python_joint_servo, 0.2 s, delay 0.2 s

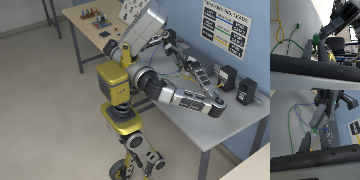R joints 65 41 -74 119 -108 36 -52, 418 44 206, 25 84 -47, 68 19 71, 24. L joints 43 40 -36 94 -65 83 -13, 422 90 191, -22 -87 -44, -68 -19 71, 17. Torso joints 430. Base. Camera -531 -1094 1226, 37 68 -64, 86 -51 -6
right.servo_j([1.135, 0.709, -1.287, 2.072, -1.888, 0.635, -0.900])
right.gripper.move(0.024)
left.servo_j([0.752, 0.694, -0.630, 1.647, -1.139, 1.448, -0.229])
left.gripper.move(0.017)
torso.move(0.430)
base.move(0.000, 0.000, 0.000)

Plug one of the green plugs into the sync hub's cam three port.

right.servo_j([1.037, 0.962, -1.188, 2.221, -1.960, 0.602, -0.658])
right.gripper.move(0.031)
left.servo_j([0.731, 0.753, -0.635, 1.717, -1.262, 1.326, -0.156])
left.gripper.move(0.008)
